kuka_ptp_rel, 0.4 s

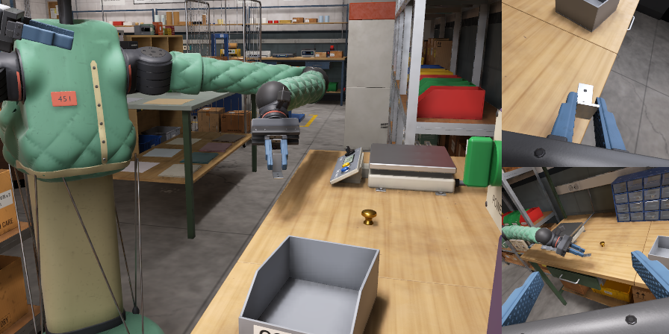R joints 58 42 -26 115 -73 65 -13, 710 -122 400, 18 94 -28, 97 -21 -8, 110. L joints 68 75 -71 129 -123 44 34, 720 303 124, 69 -39 -60, -49 -87 0, 21. Torso joints 629. Camera 1616 -287 401, -84 49 -26, 50 86 -1

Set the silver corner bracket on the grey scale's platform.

L: PTP_REL {A1 -1.75, A2 3.82, A3 1.43, A4 0.77, A5 -4.30, A6 1.09, A7 6.42}
L: GRIP(0.0)
